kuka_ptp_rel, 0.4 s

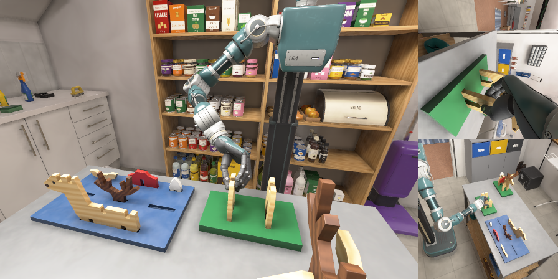R joints 12 49 -33 100 80 -34 -106, 535 -166 93, 76 5 -65, -12 99 -6, 9, tips 15 34 125, 21 59 126, 3 58 126, -13 53 121, -28 55 109. Torso joints 829. Base. Camera 959 -106 425, -87 -27 -41, -29 96 0

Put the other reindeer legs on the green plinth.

PTP_REL {A1 0.68, A2 1.75, A3 0.75, A4 3.02, A5 -1.34, A6 -1.32, A7 3.95}
GRIP(17.0)
SET_thumb({thumb_x 0.1, thumb_y -7.1, thumb_z -0.1})
SET_index({index_x 0.1, index_y 7.1, index_z -0.6})
SET_middle({middle_x 0.2, middle_y 7.4, middle_z 0.4})
SET_ring({ring_x 0.4, ring_y 7.1, ring_z -0.1})
SET_little({little_x -0.1, little_y 7.8, little_z 0.0})
